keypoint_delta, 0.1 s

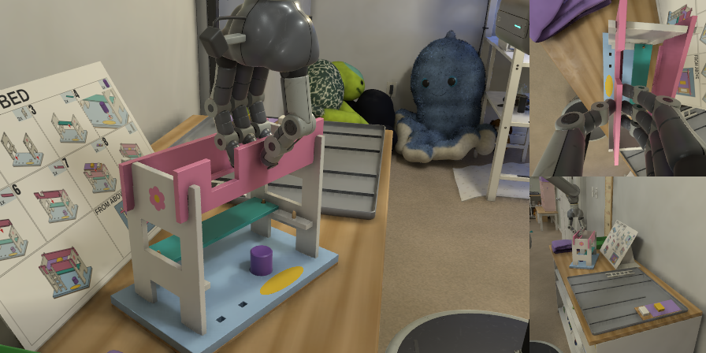R -2 208 591, -7 100 7, -74 -10 67, 3, tips 0 -14 175, 30 12 178, 0 13 177, -30 13 178. Base. Camera 429, 0 39 92, 100 -1 0

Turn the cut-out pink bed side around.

R501505501496500502503501496t500512495i500493497m500495498r500492497
